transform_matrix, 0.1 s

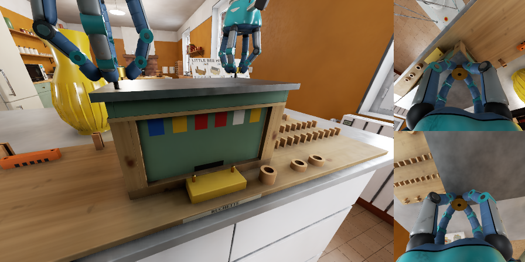R 508 -238 208, 0 0 -100, 82 57 0, 23, tips 0 -17 123, 17 0 122, 0 19 123, -19 0 122. L 365 15 207, 1 -2 -100, -12 99 -2, 23, tips 0 17 123, 17 0 123, 0 -19 123, -20 0 122. Base. Head -17 24. Camera 165 -27 209, 87 -27 -41, -30 -96 0
right matrix: -0.573 0.819 -0.002 0.508 0.819 0.573 -0.004 -0.238 -0.002 -0.004 -1.000 0.208; gripper: 0.023; thumb: 0.000 -0.017 0.123; index: 0.017 0.000 0.122; middle: 0.000 0.019 0.123; ring: -0.019 0.000 0.122
left matrix: -0.993 -0.122 0.008 0.365 -0.122 0.992 -0.021 0.015 -0.006 -0.022 -1.000 0.207; gripper: 0.023; thumb: 0.000 0.017 0.123; index: 0.017 0.000 0.123; middle: 0.000 -0.019 0.123; ring: -0.020 0.000 0.122
base: 0.000 0.000 0.000
head: -0.300 0.419

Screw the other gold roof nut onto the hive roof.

right matrix: -0.573 0.819 -0.002 0.508 0.819 0.573 -0.005 -0.238 -0.003 -0.005 -1.000 0.208; gripper: 0.008; thumb: -0.001 0.001 0.113; index: -0.005 0.001 0.109; middle: -0.003 -0.007 0.108; ring: 0.007 0.001 0.107
left matrix: -0.993 -0.122 0.009 0.364 -0.122 0.992 -0.021 0.014 -0.006 -0.022 -1.000 0.207; gripper: 0.008; thumb: -0.001 0.002 0.115; index: -0.002 -0.004 0.112; middle: -0.006 0.009 0.105; ring: 0.007 -0.003 0.106
base: 0.000 0.000 0.001
head: -0.298 0.419
